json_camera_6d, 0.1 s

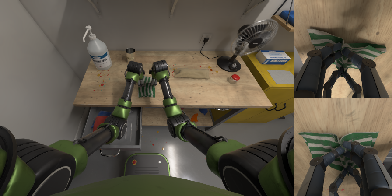R 46 -118 881, -12 54 83, 3 84 -54, 0, tips 0 -5 144, 12 7 145, -12 5 146. L -42 -112 876, 13 54 83, -2 -84 54, 0, tips 0 6 145, 12 -10 146, -12 -8 148. Base. Head 0 58. Camera 1638, 0 -53 -85
{"right": {"position": [0.046, -0.118, 0.881], "rotation": [0.992, 0.038, 0.121, 0.034, 0.838, -0.544], "gripper": 0.000, "thumb": [0.000, -0.005, 0.144], "index": [0.012, 0.007, 0.145], "middle": [-0.012, 0.005, 0.146]}, "left": {"position": [-0.042, -0.112, 0.876], "rotation": [-0.992, 0.083, 0.095, -0.018, -0.839, 0.544], "gripper": 0.000, "thumb": [0.000, 0.006, 0.145], "index": [0.012, -0.010, 0.146], "middle": [-0.012, -0.008, 0.148]}, "base": [0.000, 0.000, 0.000], "head": [0.001, 1.013]}

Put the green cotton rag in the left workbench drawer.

{"right": {"position": [0.046, -0.121, 0.878], "rotation": [0.992, 0.038, 0.120, 0.034, 0.837, -0.546], "gripper": 0.000, "thumb": [0.000, 0.024, 0.125], "index": [0.012, -0.014, 0.133], "middle": [-0.012, -0.019, 0.132]}, "left": {"position": [-0.043, -0.113, 0.873], "rotation": [-0.992, 0.083, 0.094, -0.018, -0.837, 0.546], "gripper": 0.000, "thumb": [0.000, -0.027, 0.123], "index": [0.012, 0.014, 0.133], "middle": [-0.012, 0.021, 0.132]}, "base": [0.000, 0.000, 0.001], "head": [0.000, 1.013]}
